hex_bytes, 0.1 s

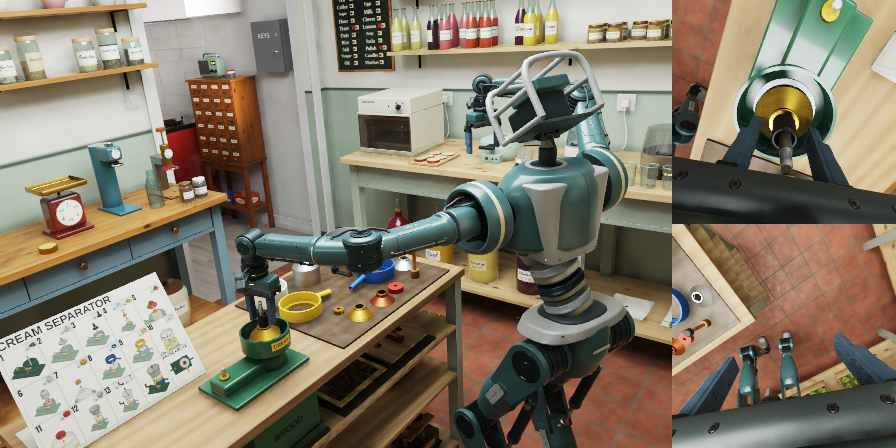R 454 472 1895, 0 100 0, 87 0 49, 110. L -260 719 1299, 0 100 1, -88 -1 48, 50. Base. Camera 870, -3 35 94, 100 10 0

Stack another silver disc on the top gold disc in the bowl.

8008008008008008000007457E87578008008008AA800800800
